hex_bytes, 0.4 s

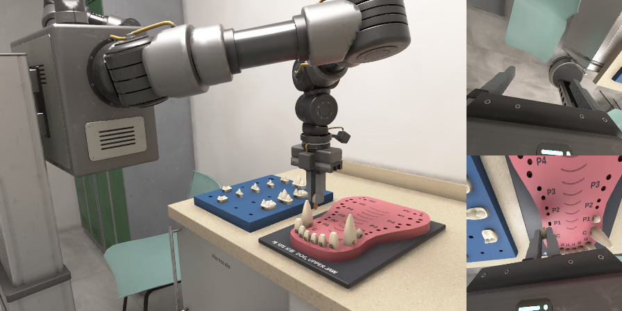R 180 305 824, 0 100 0, 67 0 -75, 11. L -360 132 1416, 0 100 0, 65 0 -76, 110. Base. Camera 400, -1 23 97, 100 5 0

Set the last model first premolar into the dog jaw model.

7E28778C28047FD8C2FFE800800800800800800000800800800
